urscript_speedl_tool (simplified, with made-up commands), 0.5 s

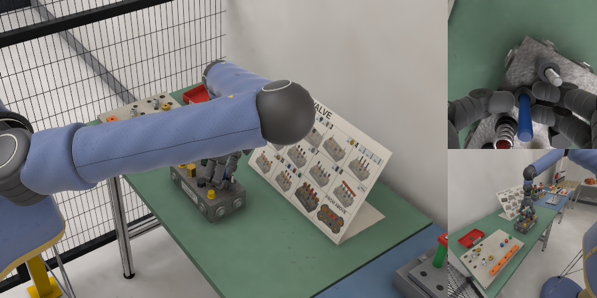R 0 1120 1237, 0 100 0, -51 0 -86, 17, tips 0 -20 158, 15 20 160, -15 20 160. Base. Camera 1174, 0 63 78, 100 0 0

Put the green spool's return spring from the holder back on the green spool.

speedl(in_tool([-0.001, 0.000, 0.001, 0.00, 0.00, 0.00]), a=5)
rq_move(212)
set_thumb([0.000, -0.010, 0.000])
set_index([0.000, 0.006, 0.000])
set_middle([0.000, 0.008, 0.000])
set_base([0.000, 0.000, 0.000])
